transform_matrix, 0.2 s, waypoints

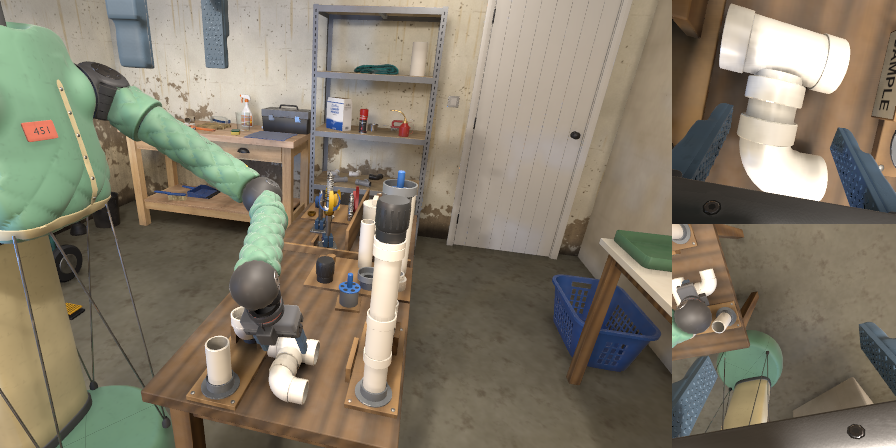R 758 -463 659, 0 0 -100, 0 -100 0, 110. L 742 -138 94, 14 37 -92, 99 -4 14, 76. Base. Camera 946 -785 655, -15 91 -38, 98 18 5
right matrix: 1.000 0.000 -0.002 0.758 0.000 -1.000 0.001 -0.463 -0.002 -0.001 -1.000 0.659; gripper: 0.110
left matrix: -0.013 0.989 0.144 0.742 0.929 -0.041 0.367 -0.138 0.369 0.139 -0.919 0.094; gripper: 0.076
base: 0.000 0.000 0.000

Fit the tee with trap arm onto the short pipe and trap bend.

right matrix: 1.000 0.000 -0.001 0.758 0.000 -1.000 0.001 -0.464 -0.001 -0.001 -1.000 0.659
left matrix: -0.013 0.989 0.144 0.742 0.929 -0.041 0.368 -0.138 0.370 0.139 -0.919 0.088
